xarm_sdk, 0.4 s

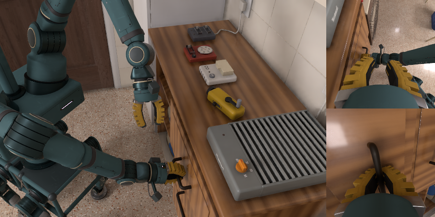R 680 117 99, 66 66 -34, -24 -24 -94, 0. L 589 78 345, 41 -41 -82, -70 -71 0, 27. Camera 936 -396 944, -39 62 -68, 85 53 0
right.set_servo_cartesian([680.0, 117.4, 99.1, -109.9, 0.1, -45.0])
right.set_gripper_position(0)
left.set_servo_cartesian([589.4, 77.6, 345.0, 179.7, -35.2, -44.5])
left.set_gripper_position(263)

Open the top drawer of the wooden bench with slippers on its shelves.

right.set_servo_cartesian([609.2, 46.9, 99.1, -109.9, 0.2, -45.1])
left.set_servo_cartesian([588.9, 77.2, 345.4, 179.8, -35.2, -44.5])
left.set_gripper_position(248)
